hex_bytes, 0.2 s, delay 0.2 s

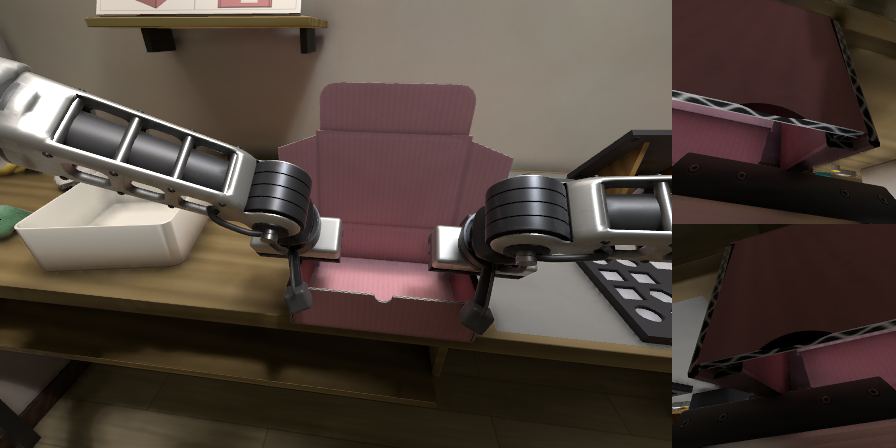R 181 306 356, 7 81 59, -99 -1 13, 13. L -41 306 385, 8 81 58, -99 0 13, 9. Base. Head 3 32. Camera 330, 0 53 85, 100 0 0

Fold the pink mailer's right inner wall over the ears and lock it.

7AF8057A5800800800FFF800800800800800800FFF800800800800800
